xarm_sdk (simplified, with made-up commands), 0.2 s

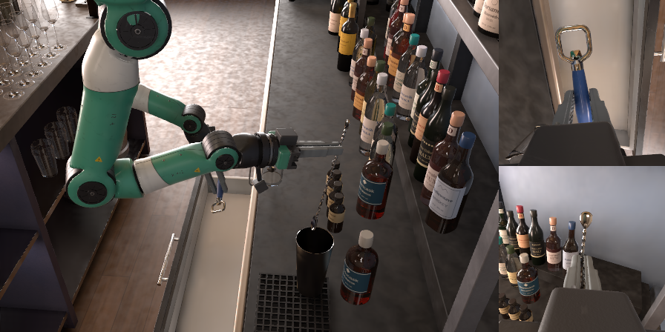R 360 -165 1298, 98 10 -18, 10 -99 0, 3. L 155 157 961, 25 -6 -97, -93 26 -26, 20. Base. Camera 33 -945 1880, 15 78 -60, 98 -19 0
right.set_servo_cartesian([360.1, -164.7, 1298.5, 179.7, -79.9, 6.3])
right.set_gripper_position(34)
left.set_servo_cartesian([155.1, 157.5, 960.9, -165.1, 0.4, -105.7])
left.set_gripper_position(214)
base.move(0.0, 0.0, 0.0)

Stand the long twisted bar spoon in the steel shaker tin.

right.set_servo_cartesian([361.5, -167.9, 1253.4, 179.9, -79.9, 5.6])
right.set_gripper_position(2)
left.set_servo_cartesian([155.1, 157.5, 961.0, -165.1, 0.4, -105.7])
left.set_gripper_position(5)
base.move(-0.1, -0.1, 0.0)
